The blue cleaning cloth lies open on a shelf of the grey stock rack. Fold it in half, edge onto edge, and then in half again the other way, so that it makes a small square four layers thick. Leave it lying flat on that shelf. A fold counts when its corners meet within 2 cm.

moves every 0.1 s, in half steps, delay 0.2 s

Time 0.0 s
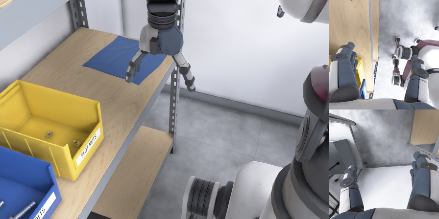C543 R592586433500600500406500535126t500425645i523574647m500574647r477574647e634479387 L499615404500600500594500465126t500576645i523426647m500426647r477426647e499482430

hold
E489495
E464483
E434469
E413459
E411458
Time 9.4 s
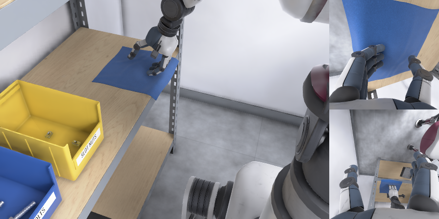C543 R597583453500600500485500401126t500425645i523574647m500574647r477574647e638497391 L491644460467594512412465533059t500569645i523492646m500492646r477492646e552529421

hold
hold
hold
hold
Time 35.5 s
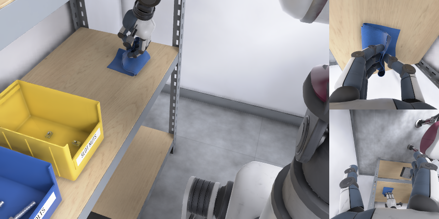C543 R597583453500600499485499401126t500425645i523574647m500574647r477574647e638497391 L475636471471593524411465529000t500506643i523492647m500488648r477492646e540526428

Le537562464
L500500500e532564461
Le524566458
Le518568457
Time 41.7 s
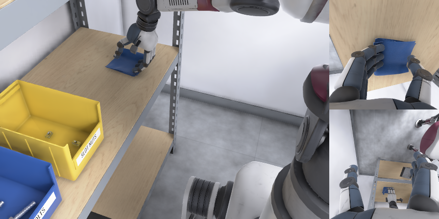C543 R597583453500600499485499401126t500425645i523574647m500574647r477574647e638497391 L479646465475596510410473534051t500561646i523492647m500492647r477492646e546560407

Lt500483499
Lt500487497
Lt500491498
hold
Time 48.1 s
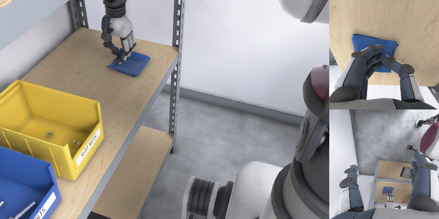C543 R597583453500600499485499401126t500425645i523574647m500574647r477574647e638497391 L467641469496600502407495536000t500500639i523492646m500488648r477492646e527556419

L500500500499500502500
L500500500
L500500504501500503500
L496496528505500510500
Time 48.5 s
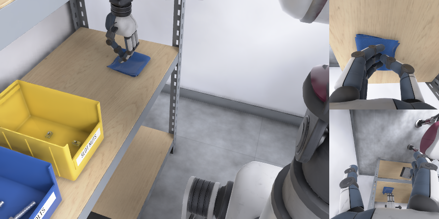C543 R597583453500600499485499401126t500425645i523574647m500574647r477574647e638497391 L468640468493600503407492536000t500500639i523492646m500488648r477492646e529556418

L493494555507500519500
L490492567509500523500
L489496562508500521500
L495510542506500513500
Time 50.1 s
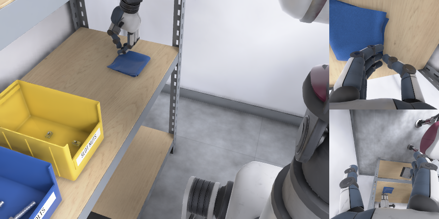C543 R597583453500600499485499401126t500425645i523574647m500574647r477574647e638497391 L465640483474596510410472534011t500512643i523485646m500484646r477485646e528557417

L501496410t500532500i500470500m500471500r500470500e559514467
L498498406t500529500i500467500m500470500r500467500e553514465
L499498412t500531499i500468499m500471499r500468499e544514469
L500498445t500526499i500476499m500478499r500476499
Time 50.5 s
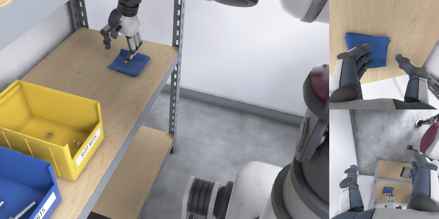C543 R597583453500600499485499401126t500425645i523574647m500574647r477574647e638497391 L465637465474596511410472534075t500546646i523456648m500453648r477456648e542560410

Lt500517499m500487499
hold
Lt500503500
hold
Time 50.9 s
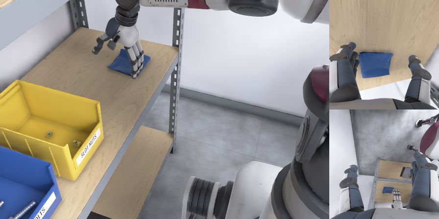C543 R597583453500600499485499401126t500425645i523574647m500574647r477574647e638497391 L465637455474596510410472534126t500574645i523427647m500427646r477427647e545561408

Lt500501500
Le502470523
Le502440544
Le498428551
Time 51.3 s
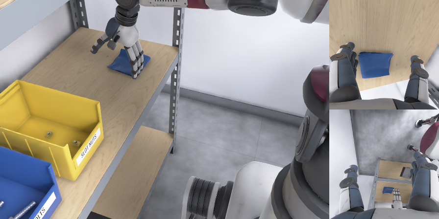C543 R597583453500600499485499401126t500425645i523574647m500574647r477574647e638497391 L465637455474596510410472534126t500576645i523426647m500426646r477426647e545558410

L500500500e491428551
Le482426550
Le474424548
Le466426545
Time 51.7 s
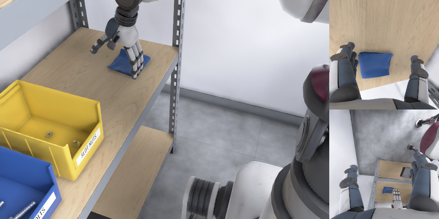C543 R597583453500600499485499401126t500425645i523574647m500574647r477574647e638497391 L465637455474596510410472534126t500576645i523426647m500426646r477426647e543543420

Le460428541
Le450430537
L517496496498500499500e464436527
L552492488498500496500e507450507
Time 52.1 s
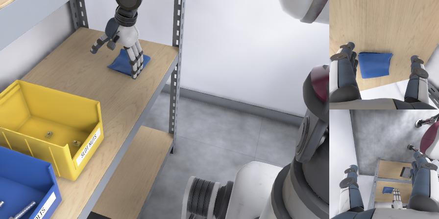C543 R597583453500600499485499401126t500425645i523574647m500574647r477574647e638497391 L465637455474596510410472534126t500576645i523426647m500426647r477426647e535527429

L585488483497500493500
L595488482497500493500
L593488481497500493500
L594488479497498493500e549462484
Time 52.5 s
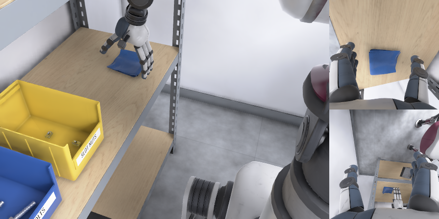C543 R597583453500600499485499401126t500425645i523574647m500574647r477574647e638497391 L478635453477597509410475535126t500576645i523426647m500426647r477426647e541518429

L596488480497500493500e541458484
L595488482495500492500e533456486
L595488482495500492500e519448489
L594488479497500493500e503444495
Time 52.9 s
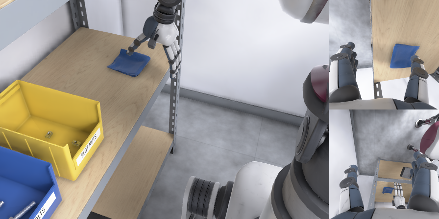C543 R597583453500600499485499401126t500425645i523574647m500574647r477574647e638497391 L499633449482598508409480535126t500576645i523426647m500426647r477426647e551509425

L579488484497500493500e500454496
L541494491e501478498
Le499494502
L500502500
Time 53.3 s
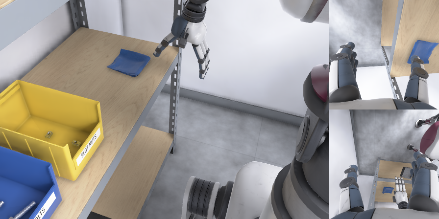C543 R597583453500600499485499401126t500425645i523574647m500574647r477574647e638497391 L517630445486599506408485535126t500576645i523426647m500426647r477426647e552500423

hold
hold
L500500500
hold
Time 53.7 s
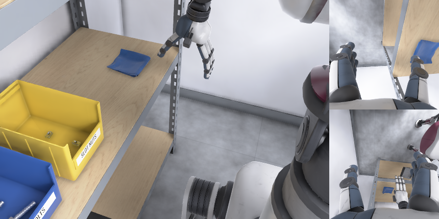C543 R597583453500600500485500401126t500425645i523574647m500574647r477574647e638497391 L517630445486599505408485535126t500576645i523426647m500426647r477426647e552500424

hold
hold
hold
hold
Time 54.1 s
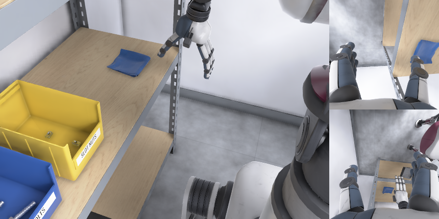C543 R597583453500600500485500401126t500425645i523574647m500574647r477574647e638497391 L517630445486599505408485535126t500576645i523426647m500426647r477426647e552500424

hold
hold
hold
hold
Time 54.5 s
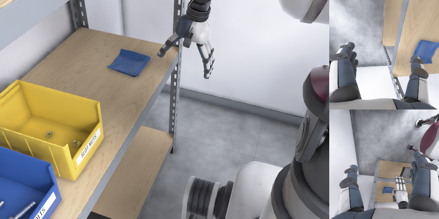C543 R597583453500600499485499401126t500425645i523574647m500574647r477574647e638497391 L517630445486599505408485535126t500576645i523426647m500426647r477426647e552500424

done
